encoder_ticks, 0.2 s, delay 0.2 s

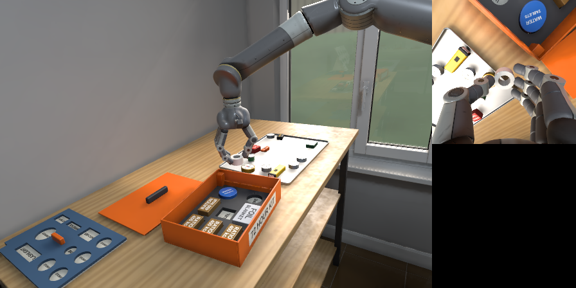R joints 10 63 31 63 -52 73 -41, 760 61 96, -1 -2 -100, 75 67 -2, 39, tips 0 -32 176, 30 27 178, 0 31 178, -30 28 178. Torso joints 860. Base. Camera 260 825 484, 57 -74 -35, -81 -58 -9
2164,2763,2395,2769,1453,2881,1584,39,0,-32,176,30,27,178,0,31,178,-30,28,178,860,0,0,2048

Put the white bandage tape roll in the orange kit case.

2144,2663,2414,2930,1476,2850,1807,37,0,-33,176,30,28,178,0,27,177,-30,29,178,861,0,0,2048
